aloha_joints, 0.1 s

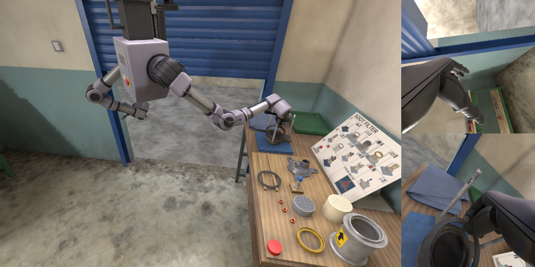R joints 40 16 64 38 -64 -37, 701 -344 962, 19 6 -98, 87 45 19, 3, tips 15 37 124, 21 56 125, 5 54 126, -12 43 56, -28 40 51. L joints -57 12 115 -43 -111 73, -87 464 889, -83 26 -49, -21 -96 -16, 96, tips 15 12 123, 26 -105 124, 5 -106 125, -16 -106 122, -40 -102 103. Torso joints 518. Base. Camera -248 -934 1543, 45 71 -54, 85 -52 1
[-1.002, 0.217, 2.003, -0.754, -1.937, 1.275, 1.00, 0.015, 0.012, 0.123, 0.026, -0.105, 0.124, 0.005, -0.106, 0.125, -0.016, -0.106, 0.122, -0.040, -0.102, 0.103, 0.703, 0.274, 1.122, 0.671, -1.123, -0.648, 0.03, 0.015, 0.037, 0.124, 0.021, 0.056, 0.125, 0.005, 0.054, 0.126, -0.012, 0.043, 0.056, -0.028, 0.040, 0.051, 0.518, 0.000, 0.000, 0.000]

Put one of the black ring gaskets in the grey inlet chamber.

[-1.002, 0.217, 2.003, -0.754, -1.938, 1.275, 1.00, 0.015, 0.012, 0.123, 0.026, -0.105, 0.124, 0.005, -0.106, 0.125, -0.016, -0.106, 0.122, -0.040, -0.102, 0.103, 0.711, 0.269, 1.106, 0.664, -1.124, -0.651, 0.00, 0.017, 0.061, 0.115, 0.020, 0.045, 0.121, 0.005, 0.043, 0.120, -0.012, 0.043, 0.056, -0.028, 0.040, 0.051, 0.518, 0.000, 0.000, 0.000]
